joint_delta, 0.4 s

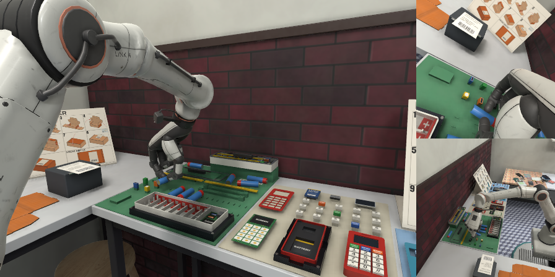R joints -12 30 75 11 76 -100, 666 243 27, -1 -9 -100, 19 98 -9, 2, tips 25 50 154, 25 84 156, 9 62 90, -14 59 81, -31 59 73. Torso joints 291. Base. Camera 97 -271 309, 83 53 -20, 53 -85 -3

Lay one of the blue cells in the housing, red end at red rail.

R564359708639531258498t501506497i501493497m500502499r499502498l500500499 B500500500
